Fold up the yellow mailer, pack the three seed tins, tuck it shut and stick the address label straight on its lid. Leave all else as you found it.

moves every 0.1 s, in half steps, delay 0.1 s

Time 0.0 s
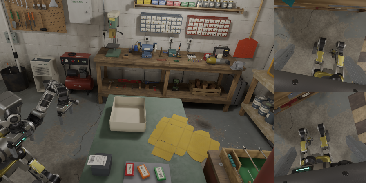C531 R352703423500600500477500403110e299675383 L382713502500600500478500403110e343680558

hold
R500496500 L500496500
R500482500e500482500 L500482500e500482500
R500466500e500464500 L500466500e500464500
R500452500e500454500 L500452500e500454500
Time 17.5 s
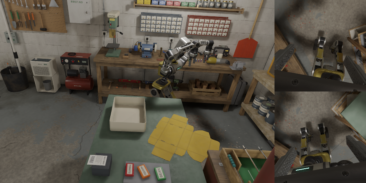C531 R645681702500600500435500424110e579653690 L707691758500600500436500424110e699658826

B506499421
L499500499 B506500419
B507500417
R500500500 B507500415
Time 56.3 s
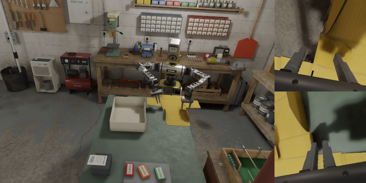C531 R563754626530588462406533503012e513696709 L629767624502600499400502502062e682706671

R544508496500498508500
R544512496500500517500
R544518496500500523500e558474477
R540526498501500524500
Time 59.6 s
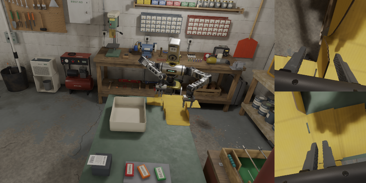C531 R567754655500598483400500503012e519679714 L632763624500600500400500502063e685704672

R494502511 L500500500500500500460
R488506525500502500500 L500500500500500500460
R485508537 L500500500500500500467
R484510541501502501500 L500500500
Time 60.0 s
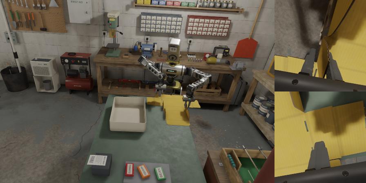C531 R566755658499598483400500504000e517679716 L632763624500600500400500502023e685704672

R482512548501504501500
R478514555501504499500 L497500500
R475514560501504499500 L483500497500502500500
R475514560e470492538 L468500495
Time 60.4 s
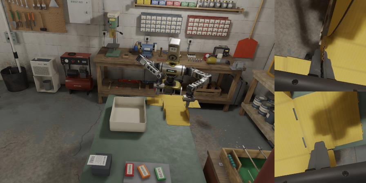C531 R561757670499599483400500506000e509677724 L631763624500600500400500502002e684704672

R475516560501504501500e465500536 L452500491500504500500
R475514560e457518533 L441500488500504500500
R476514559503504500500e457522533 L432502488500504500500
R477514556501504499500e461524535 L431502489500504500500
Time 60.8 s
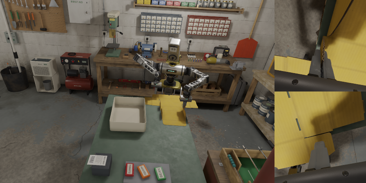C531 R556760683498599484400500508000e501680731 L620763622500600500400500505002e673705669

R479512551e461530532 L431502489500506500500
R482512542500502500500e470526526 L431502489500506500500
R485510534501502501500 L434502489499504501500
R488506528503502500500 L439502489499504501500
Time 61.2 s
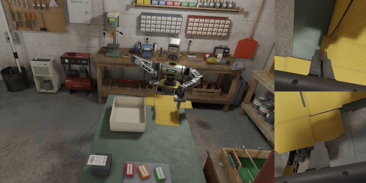C531 R553763692499599484401500510000e495684737 L607763620501600500400501508002e660706668

R494504517 L451502489500504500500
L462502492
L480502497
hold
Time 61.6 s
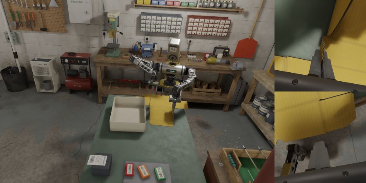C531 R551764696498599485401500511000e494685739 L596763618501600500401501511002e645708670

hold
L500502500501502501540
L500502500501502501540
L500500500500500500540
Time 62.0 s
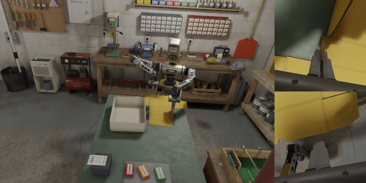C531 R551764696498599485401500511000e494685739 L596763618500600500401500512031e646708670

L500498500500500500519
hold
hold
L500500503
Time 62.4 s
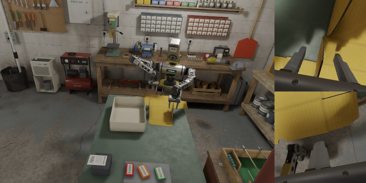C531 R551764696498599485401500511000e494685739 L596763618500600500401500512062e645708670

L500498523497498500500
L501494547494498500500
L502492565493498501500
L493492568493498501500
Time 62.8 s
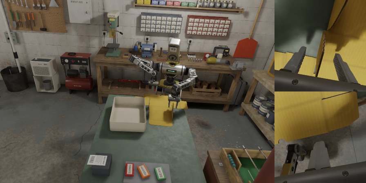C531 R551764696498599485401500511000e494685739 L596762625500600498401500511062e656704669

L461498557492498500500
L429506541492500500500e456490506
L425520526493502501500
L442528515496500501500
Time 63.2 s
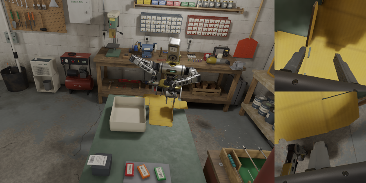C531 R551764696498599485401500511000e494685739 L586763636500600491401500510062e651702670

L469534508
L489536503
L500534500
L501534499
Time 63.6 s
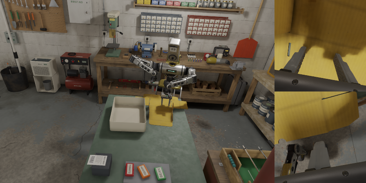C531 R551764696498599485401500511000e494685739 L580769637499599490400500510062e647705670

L501536499
hold
hold
hold
R497526494500500500500e493526490
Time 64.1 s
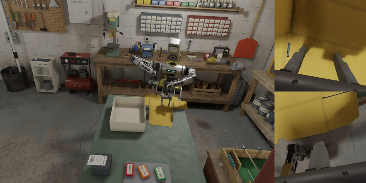C531 R551764697498599485401500511000e494685739 L580769637499599489400500510062e647706670

R495552489e492540480
R493554482500498500500e498534477
R495538474
R496522476
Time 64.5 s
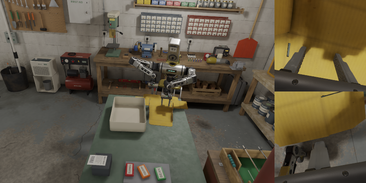C531 R550772694498599484401500511000e493692735 L580769637499599490400500510062e647706670

R496506479
R497490483497500500500
R499478484494500500500
R499470482490500501500
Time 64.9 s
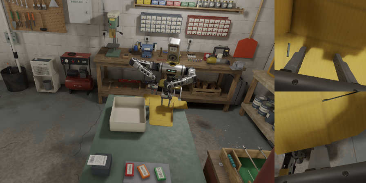C531 R550773692498599484401500511000e493692735 L580769637499599489400500509061e647706670

R499468479486500500500
R500466475483500500500
R500464472483500500500
R499464465484500501500
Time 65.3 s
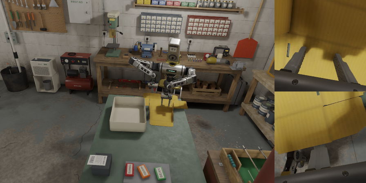C531 R550767690497597476401500511000e492690738 L580769637499599489400500509061e647706670

R499464459484500501500 L503536503
R496468453486500497500 L503536503501504499500
R495472452490500493500e500494508
R495474455496500490500
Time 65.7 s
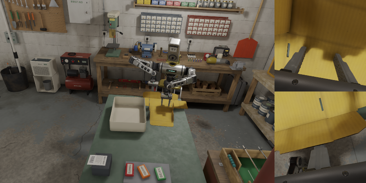C531 R549761684497595468401501511000e492689739 L580769637499599488400500508061e647706670

R496476456502500487500
R494480453503500489500
R495486449503500489500
R497494448503500489500
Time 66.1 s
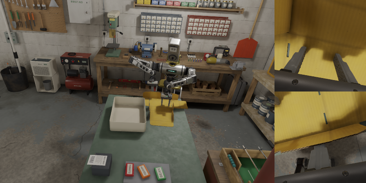C531 R548756675505595468401509511000e492689738 L580769637499599488400500508061e647706670

R495504449503500492500
R495514452503500497500
R496520456504498499500
R498524469
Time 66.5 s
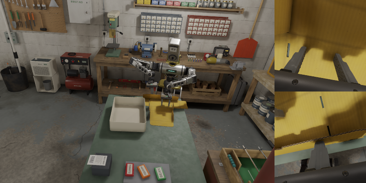C531 R547757666510595471401513511000e494691732 L580769637499599488400500508061e647706670

R497528480501500499500e507504485
R499530490503500500500
R499536496
R499542499
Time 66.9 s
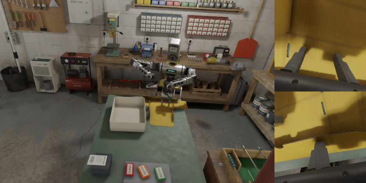C531 R547760662510595471401514510000e495691730 L580769637499599488400500508061e647705670

R499546501
R499550501
R499552504
R499552504
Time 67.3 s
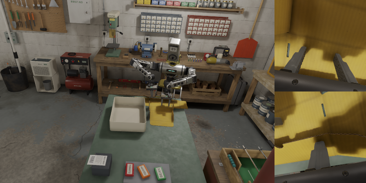C531 R547762661510594469401514510000e495693730 L580769637499599488400500509061e647706670

hold
R498548507
hold
R500546508513500499500
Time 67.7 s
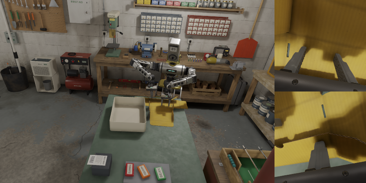C531 R547763660510594468401514510000e495693730 L580769637499599488400500509061e647706670

hold
R500540511
hold
hold
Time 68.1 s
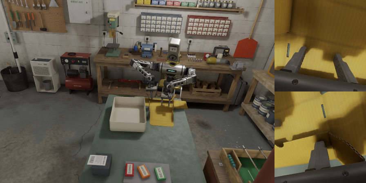C531 R547764660510594469401514510000e495694729 L580769637499599488400500509061e647706670

R498530507
R499532504
R499534504
R497534503
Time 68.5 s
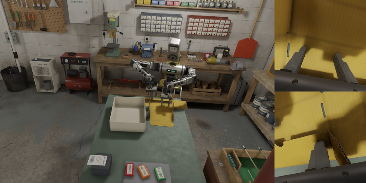C531 R547765660511595470401514510000e496694729 L580769637499599488400500509061e647706670

hold
hold
hold
R496510504510496499500
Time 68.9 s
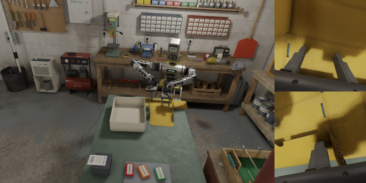C531 R547765660511595470402514510000e496694728 L580769637499599488400500509061e647706670

R493488507511494500500
R493474518511496500500
R494468528508498500500
R499478542507498502500e493482524
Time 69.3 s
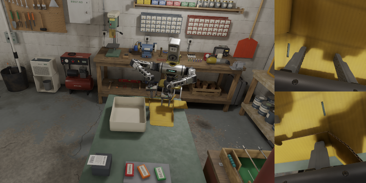C531 R546761663512596475401514508000e495693731 L580769637499599488400500509061e647706670

R501494555511498503500
R495510561514498500500
R485518562518498496500
R465520559526498495500
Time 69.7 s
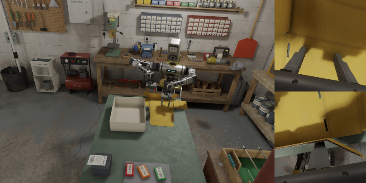C531 R546759673511598482401513507000e493691735 L580769637499599488400500509061e647706670

R448516550530496493500
R439512517520496495500
R439510484e494510508
R450510457e504500490
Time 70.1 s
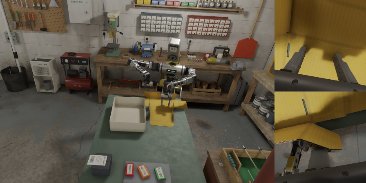C531 R537762683516599498402516507000e488696742 L580769637499599488400500509061e647706670

R461508443
R480506436
R495506432
R514506434
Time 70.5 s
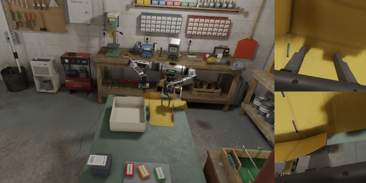C531 R528763671516599499402516507000e491697735 L580769637499599488400500509061e647706670

R531506440
R545506451
R556506463
R560508481e530490465
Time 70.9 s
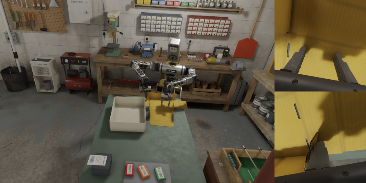C531 R535764660516599499402516507000e498697724 L580769637499599488400500509061e647706670

R558512497
R551512509
R544512516
R532510519
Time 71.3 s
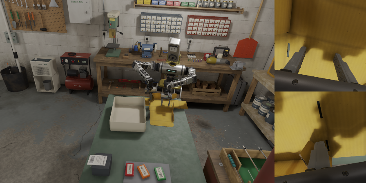C531 R547766660516599499401516507000e502695720 L580769637499599488400500509061e647705670

R522510517
R513508513
R507506510
hold
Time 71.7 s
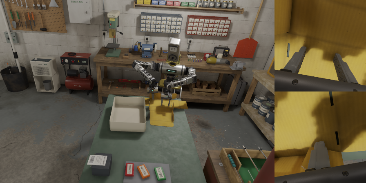C531 R552767664516599498401516507000e501695721 L580769637499599488400500509061e647705670

R500504497
R494504491
R488504484
R474502476
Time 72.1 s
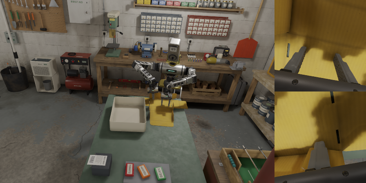C531 R551767663516599498402516507000e501695720 L580769637499599488400500509061e647705670

R459502470
R442502475
R430500485500500503500e484502518
R414492492490502510500e475490535
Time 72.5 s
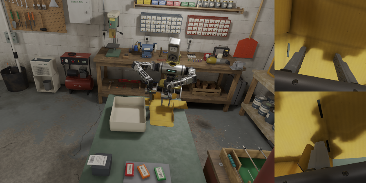C531 R541767659516599499402516507000e499697722 L580769637499599488400500509061e647705670

R401486490479504518500
R404488487474502522500
R420492483477502522500
R454496484486500514500
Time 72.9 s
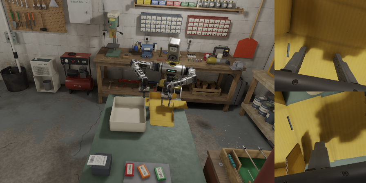C531 R522764657503599484400504507000e493695732 L580769637499599488400500509061e647706670

R483500491494500506500
hold
hold
hold
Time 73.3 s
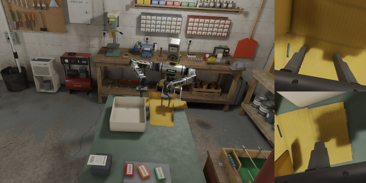C531 R518763656498598479400500507000e493695733 L580769637499599488400500509061e647706670

R500504497
R499506496
R500508494
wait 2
R497502497500500500540 L506510503504502499475
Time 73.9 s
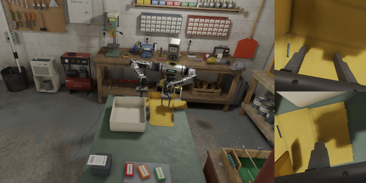C531 R518764656498598479400500507000e493695732 L580769637499599488400500509061e647706670

R499504496500500500540 L508480503
R501514499500500500540 L513442502504500499500
R504522501500500500540 L513406499504498501500
R504528501500500500540 L519404488504498501500
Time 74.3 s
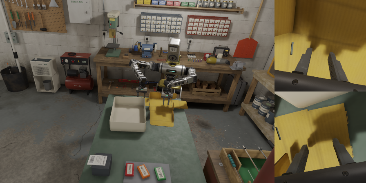C531 R518765655498598479400500507058e493696732 L581763637500600491400501509036e648703670

R503528500500500500529 L527416474506498500500
R500526500 L540446453507498499500
R501532501 L551476431507500499500
R501534501 L551506426510500499500
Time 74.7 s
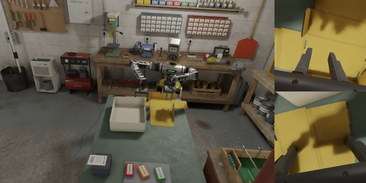C531 R518768655498598478400500508110e493697732 L587745632499600495400500507036e649696672

L543522433507500499500
L526540452504500499500
L512548472
L502550484
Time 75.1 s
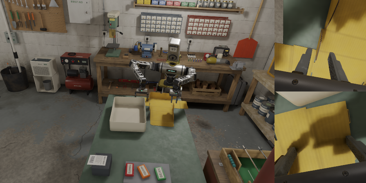C531 R518769655498598478400500508110e493697732 L596748619500600500400500507036e645701671

L497542489
L496526493
hold
hold
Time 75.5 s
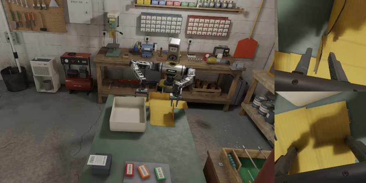C531 R518769655498598478400500508110e493697732 L597757617500600500400500507036e644706671

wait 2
L499504496
L497506494
L497506494
hold
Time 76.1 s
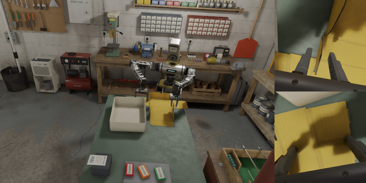C531 R518769655498598478400500508110e493697732 L596757617500600500400500507036e643706671

hold
L499502496500500500497
hold
hold
L499504499501500499497
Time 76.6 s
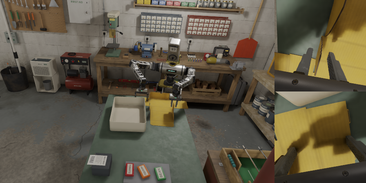C531 R518769655498598478400500508110e493697732 L596757616500600499400500507033e643706671

hold
L497504497500500500497
L499504496
L499502496500500500497
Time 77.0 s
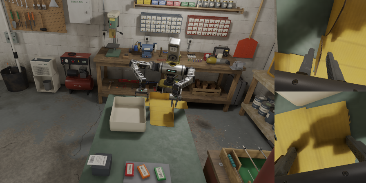C531 R518769655498598478400500508110e493697732 L596757617500600499400500507027e643706671

hold
L500504497501500499497
L500504497
L497504497501500501497
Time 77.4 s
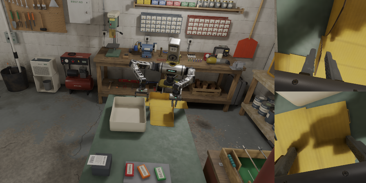C531 R518769655498598478400500508110e493697732 L597757616500600500400501507021e643706671

hold
L500504497500500500497
hold
L499502496501500499497
